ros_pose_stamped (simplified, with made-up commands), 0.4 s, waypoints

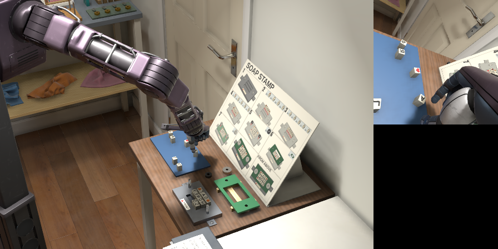R 414 -354 73, 2 -1 -100, 90 44 2, 12, tips 13 22 105, 13 57 105, 5 37 62, -9 34 55, -18 33 50. Base. Camera -658 -1270 1140, 61 54 -57, 65 -76 -3
pose: {position: {x: 0.4141, y: -0.3545, z: 0.0731}, orientation: {x: 0.531, y: 0.847, z: 0.002, w: 0.012}}
gripper: {position: 0.0120}
thumb: {thumb_x: 0.0131, thumb_y: 0.0221, thumb_z: 0.1048}
index: {index_x: 0.0125, index_y: 0.0567, index_z: 0.1053}
middle: {middle_x: 0.0051, middle_y: 0.0367, middle_z: 0.0625}
ring: {ring_x: -0.0086, ring_y: 0.0338, ring_z: 0.0554}
little: {little_x: -0.0181, little_y: 0.0330, little_z: 0.0502}
base: {forward: 0.0000, left: 0.0000, turn_left: 0.000}

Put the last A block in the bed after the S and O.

pose: {position: {x: 0.4399, y: -0.3360, z: 0.0495}, orientation: {x: 0.480, y: 0.877, z: 0.009, w: 0.003}}
gripper: {position: 0.0115}
thumb: {thumb_x: 0.0130, thumb_y: 0.0219, thumb_z: 0.1048}
index: {index_x: 0.0124, index_y: 0.0568, index_z: 0.1056}
middle: {middle_x: 0.0048, middle_y: 0.0363, middle_z: 0.0626}
ring: {ring_x: -0.0086, ring_y: 0.0338, ring_z: 0.0556}
little: {little_x: -0.0180, little_y: 0.0331, little_z: 0.0496}
base: {forward: 0.0000, left: 0.0001, turn_left: 0.000}
